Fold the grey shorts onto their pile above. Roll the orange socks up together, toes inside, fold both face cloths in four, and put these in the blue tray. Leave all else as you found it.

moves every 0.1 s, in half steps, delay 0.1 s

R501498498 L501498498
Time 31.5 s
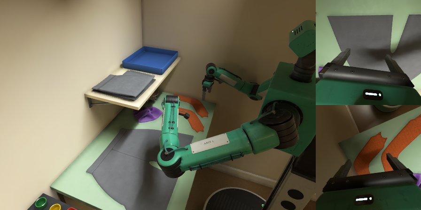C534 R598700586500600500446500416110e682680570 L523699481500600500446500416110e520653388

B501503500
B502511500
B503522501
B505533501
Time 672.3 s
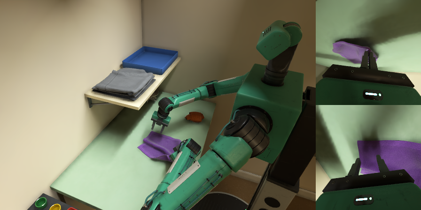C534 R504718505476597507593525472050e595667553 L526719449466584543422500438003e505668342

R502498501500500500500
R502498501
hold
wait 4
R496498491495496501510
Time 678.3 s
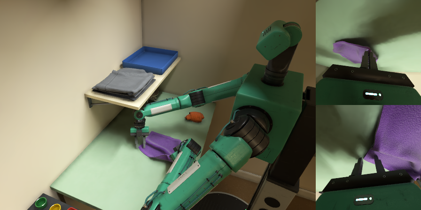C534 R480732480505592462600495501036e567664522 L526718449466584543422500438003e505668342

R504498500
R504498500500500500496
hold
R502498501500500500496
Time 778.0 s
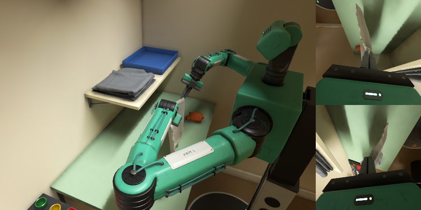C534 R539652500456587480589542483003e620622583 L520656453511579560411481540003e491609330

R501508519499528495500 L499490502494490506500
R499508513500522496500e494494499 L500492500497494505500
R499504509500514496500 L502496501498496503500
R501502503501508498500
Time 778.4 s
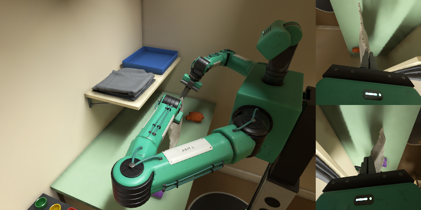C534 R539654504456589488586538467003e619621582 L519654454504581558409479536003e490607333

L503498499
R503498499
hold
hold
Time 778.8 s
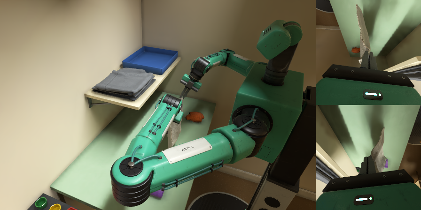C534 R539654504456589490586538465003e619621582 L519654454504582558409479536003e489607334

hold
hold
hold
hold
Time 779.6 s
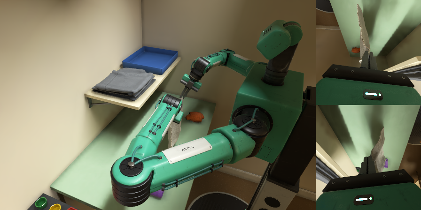C534 R539654504456589490586538466003e619621582 L519654454504582558409479536003e489607334

hold
hold
hold
hold
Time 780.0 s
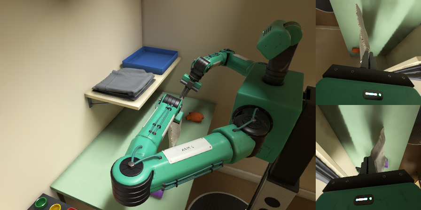C534 R539654504456589490586538466003e619621582 L519654454504582558409479536003e489607334

hold
hold
hold
hold
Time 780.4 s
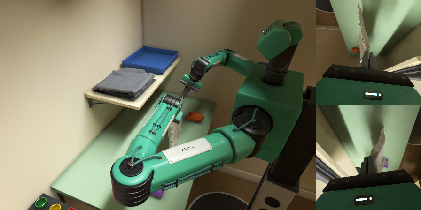C534 R539654504456589490586538466003e619621582 L519654454504582558409479536003e489607334

hold
hold
hold
hold
hold
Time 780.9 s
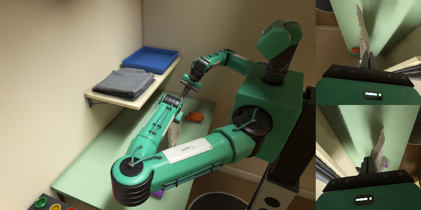C534 R539654504456589490586538466003e619621582 L519654454504582558409479536003e489607334

hold
hold
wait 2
R504504500498500499500 L502506497497498501500
R506512501498500496500 L503512495495498501500
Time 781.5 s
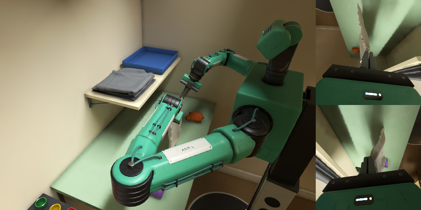C534 R539654504456589489586538466003e619621582 L519654454504582558409479536003e489607334

R509522505500502493500 L504520493495498501500
R509528505501502491500 L502526492493498500500
R509530505501502491500 L503530490490498501500
R509530505501502491500 L503530490492498502500
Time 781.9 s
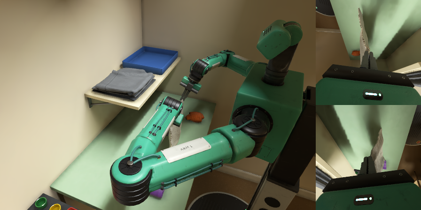C534 R540659505461591489587533465003e619623582 L519659452503585553409480536003e489608335

R510530506501500491500 L504530489492498502500
R511528504501500491500 L504528489493498500500
R510522503500502493500 L502520492493498500500
R506514501 L503514495e497494510
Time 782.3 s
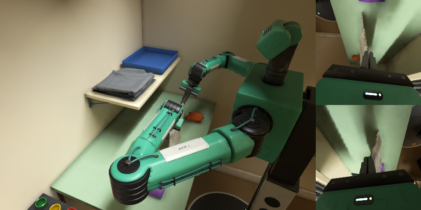C534 R542666506467594490589528464003e620625582 L520666450501588548408482536003e488610337

R502506501499500497500 L504506498497500501500e496494502
L503500499
hold
R503496499
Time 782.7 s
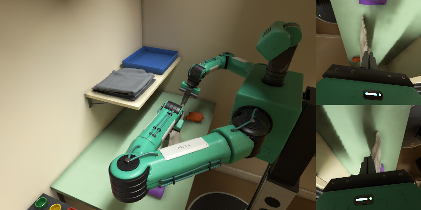C534 R542667506468594490590526464003e620626582 L520667450501589547409482536003e487610338

hold
hold
hold
hold
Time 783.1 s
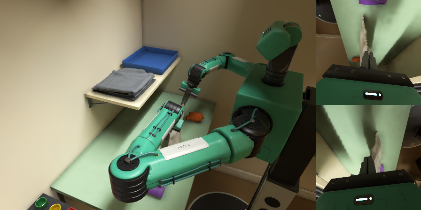C534 R542667506468594490590526464003e620626582 L520667450501588547409482536003e487610338

hold
hold
hold
hold
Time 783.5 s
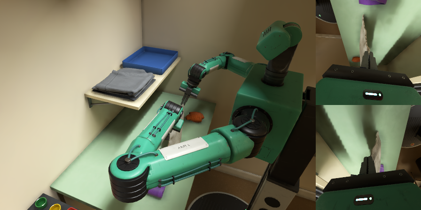C534 R542667506468594489590526464003e620626582 L520667450501588547409482536003e487610338

hold
hold
hold
hold
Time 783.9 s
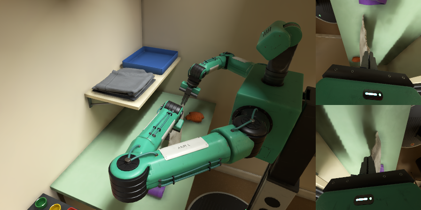C534 R542667506468594489590526464003e620626582 L520667450501588547409482536003e487610338

hold
hold
hold
hold
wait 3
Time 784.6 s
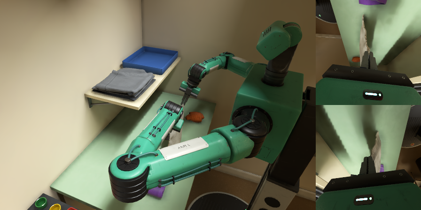C534 R542667506468594489590526464003e620626582 L520667450501588547409482536003e487610338

hold
hold
R497502501 L497502501
R491506504 L489506503
R482512508 L480512507498498503500
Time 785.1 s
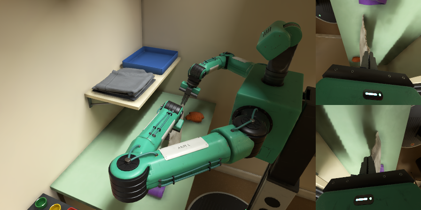C534 R542667507468594490590526464003e620626582 L520668450501588547409482536003e487610338

R476516509499500497500 L476516509
R475520511 L475520511498498503500
R475520511 L476520509498500503500
R476520509501500503500 L477520508499500506500
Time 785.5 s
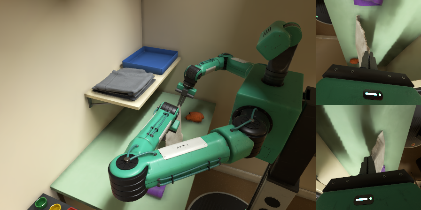C534 R537671509470595489590525464003e618628581 L514671452499589545409481536003e487611340

R477522508501502505500 L477522508
R479524509501502505500e495506497 L476522509501498505500
R478524510501500505500e497504498 L476522509503498506500
R478522510501500505500e496512495 L479524509
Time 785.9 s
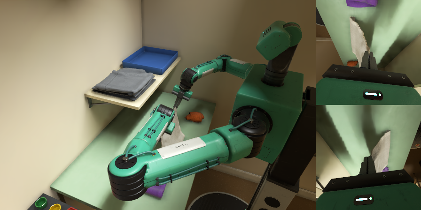C534 R531676511467594490589527464003e617630580 L509676454496589545409478536003e486613341

R479524509502500504500 L480526507502500504500
R479524509502500504500 L479524509503500506500
R479524509501500505500 L479524509503500506500
R479522509501500505500 L479522509501500505500
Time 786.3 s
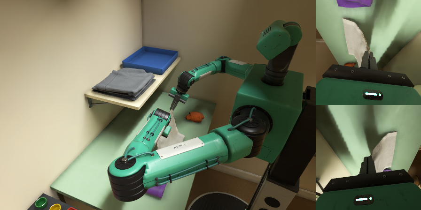C534 R526682513465593491588530465003e615633579 L504682456493588547410474535003e486616342

R479524509503500506500 L479522509501500505500
R479524509503502506500 L479524509503500506500
R479524509501502505500 L479526509503500506500
R481524510501500505500 L480524507503498506500
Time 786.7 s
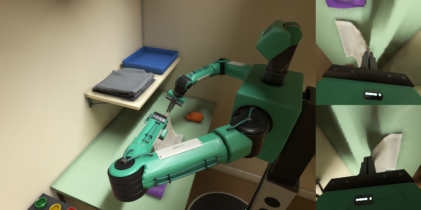C534 R521687515460592493587535465003e614636578 L499687458490587548411470535003e485619343

R480524507503500506500 L479524509503498506500
R479524509503500506500 L479524509502500508500
R479522509502500508500 L479524509502500508500
R479524509502500508500 L479522509503500506500e497508510
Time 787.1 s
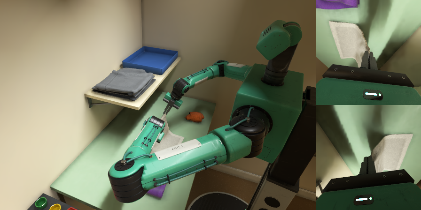C534 R516693516457590494586539466003e613639577 L494693460486586549413466534003e485622345

R480524507502500508500 L479522509502500508500e497510510
R481524510504502509500 L479524509504500509500e497512512
R481522510504500509500 L480524507504500509500e499516509
R485518505503500506500 L484518504503500506500
